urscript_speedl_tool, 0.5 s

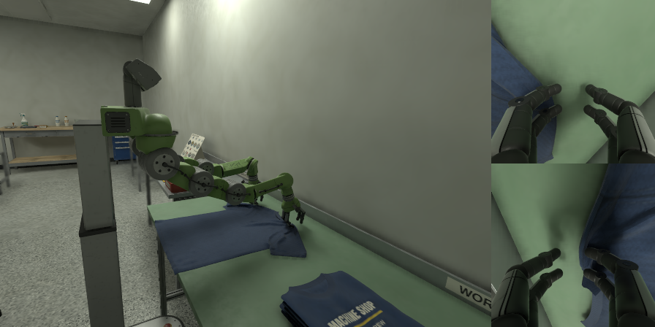R 276 589 1252, 31 94 17, -89 35 -29, 35, tips 18 -26 146, 18 26 146, -18 24 146, -18 -25 146. L 86 588 1543, 18 98 10, 53 -18 83, 35, tips 19 26 146, 18 -26 147, -18 -25 146, -18 26 147. Base. Camera 1435, 1 22 98, 100 -3 0

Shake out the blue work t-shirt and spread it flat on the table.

speedl(in_tool([0.002, -0.018, -0.063, 0.00, 0.00, 0.00]), a=5) # right
rq_move(143) # right
set_thumb([0.000, -0.022, 0.000]) # right
set_index([0.000, 0.027, 0.000]) # right
set_middle([0.000, 0.031, 0.001]) # right
set_ring([0.000, -0.023, 0.000]) # right
speedl(in_tool([0.002, 0.011, -0.065, 0.00, 0.00, 0.00]), a=5) # left
rq_move(146) # left
set_thumb([0.000, 0.022, 0.000]) # left
set_index([0.000, -0.023, 0.000]) # left
set_middle([0.000, -0.024, 0.001]) # left
set_ring([0.000, 0.022, 0.000]) # left
set_base([0.000, 0.000, 0.000])
